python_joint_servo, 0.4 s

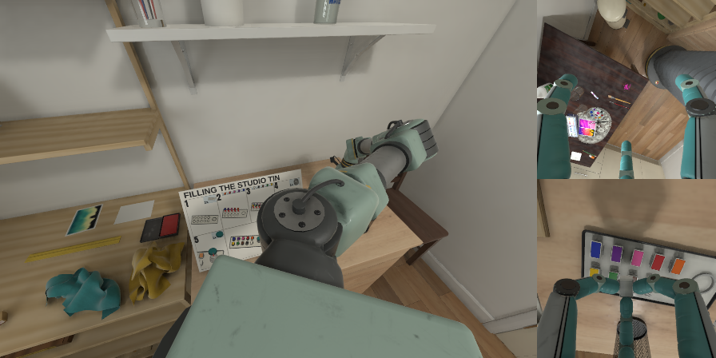R joints 85 128 -130 66 -77 59 -98, -101 -750 68, 7 -2 -100, -99 -13 -7, 20, tips 0 -19 133, 16 9 132, -14 8 131. L joints -11 141 10 101 -68 92 -103, 398 389 466, 0 0 -100, 0 -100 0, 142, tips 0 82 147, 71 -41 147, -71 -41 147. Torso joints 442. Base. Head -74 42. Camera 44 -82 684, 20 -71 -67, -96 -27 0
right.servo_j([1.492, 2.230, -2.268, 1.146, -1.335, 1.026, -1.704])
right.gripper.move(0.020)
right.move_thumb(0.000, -0.019, 0.133)
right.move_index(0.016, 0.009, 0.132)
right.move_middle(-0.014, 0.008, 0.131)
left.servo_j([-0.196, 2.464, 0.173, 1.756, -1.192, 1.605, -1.792])
left.gripper.move(0.142)
left.move_thumb(0.000, 0.082, 0.147)
left.move_index(0.071, -0.041, 0.147)
left.move_middle(-0.071, -0.041, 0.147)
torso.move(0.442)
base.move(0.000, 0.000, 0.000)
head.move(-1.300, 0.734)

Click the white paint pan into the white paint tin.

right.servo_j([1.767, 2.240, -2.404, 0.679, -1.310, 1.221, -1.979])
right.gripper.move(0.005)
right.move_thumb(0.000, -0.012, 0.129)
right.move_index(0.010, 0.000, 0.126)
right.move_middle(-0.010, 0.005, 0.129)
left.servo_j([-0.196, 2.465, 0.174, 1.753, -1.191, 1.608, -1.795])
torso.move(0.441)
